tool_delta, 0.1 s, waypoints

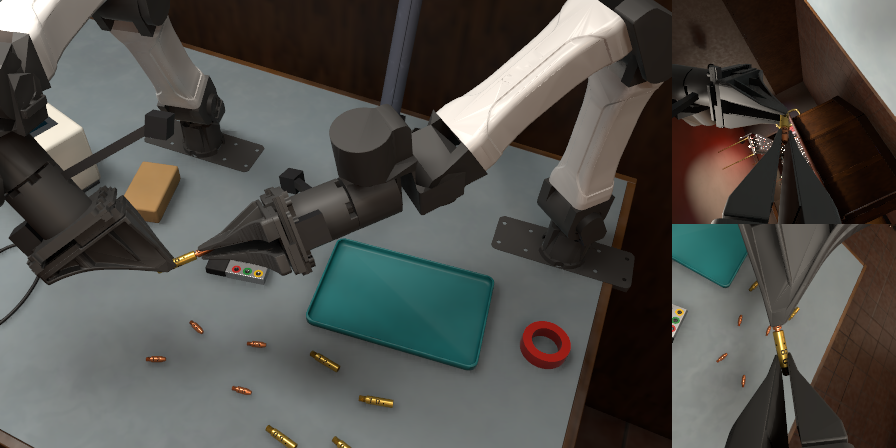R -170 527 411, 55 78 -29, 25 -48 -84, 8. L -125 525 423, -91 17 -37, 35 79 -50, 6. Camera 736, 1 75 66, 100 -1 0

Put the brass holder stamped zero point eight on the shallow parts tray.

R501500500500500501492 L500500500500500526494
